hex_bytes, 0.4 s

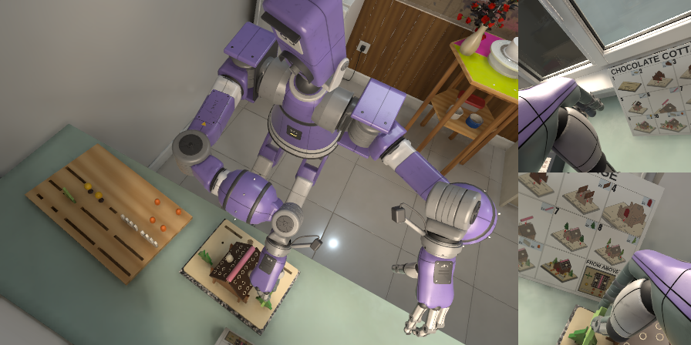R 160 908 244, 19 97 -14, -58 0 -81, 3, tips 16 34 124, 16 59 125, 6 45 63, -11 43 56. L 385 661 177, 0 100 0, -3 0 100, 96, tips 15 12 123, 21 -106 124, 4 -106 125, -13 -107 122. Base. Camera 1057, 12 82 56, 99 -14 0

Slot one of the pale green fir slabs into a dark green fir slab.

7BE8019118087FE7E1FFF800800800800800800800800800800800800800800800800800800000800800800800800800800800800800800800800800800
